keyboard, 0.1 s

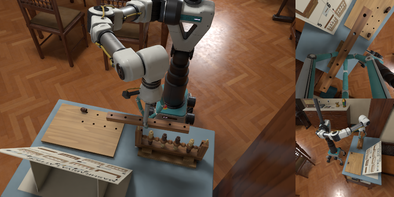R 35 722 488, 0 100 0, 21 0 98, 17, tips 0 -30 199, 7 5 197, -4 5 197. Base. Camera 1758, 4 77 63, 100 -5 0

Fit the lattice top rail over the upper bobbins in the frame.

> d19 f3 s1 x15
